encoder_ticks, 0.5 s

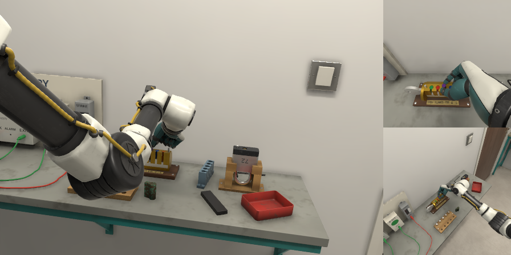R joints 26 29 76 47 -57 26, 607 -379 91, 24 55 -80, 91 -41 0, 4, tips 16 32 125, 16 58 127, 6 44 69, -10 41 61, -22 40 55. Torso joints 432. Base. Camera -321 -466 441, 96 -3 -29, -1 -100 7
2344,2380,2909,2580,1404,2340,4,16,32,125,16,58,127,6,44,69,-10,41,61,-22,40,55,432,0,0,2048

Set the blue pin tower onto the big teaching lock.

2355,2445,2900,2647,1388,2330,27,16,17,124,15,76,126,6,43,73,-10,40,65,-22,40,58,432,0,0,2048
